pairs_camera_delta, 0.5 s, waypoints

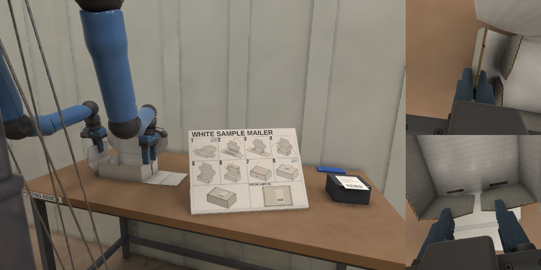R -251 117 1115, -1 98 19, 30 -18 94, 56. L -525 74 1202, -1 88 48, 95 15 -27, 6. Base. Camera 1296, -1 -98 -22

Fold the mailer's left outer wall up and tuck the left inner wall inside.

R: position x=+0 y=+6 z=+2 rotation rx=-0.6 ry=+0.1 rz=+0.0 grip=+1 | L: position x=-25 y=+21 z=+14 rotation rx=-2.2 ry=+1.7 rz=-7.1 grip=+12 | base forward=+0 left=+0 turn_left=+0.0
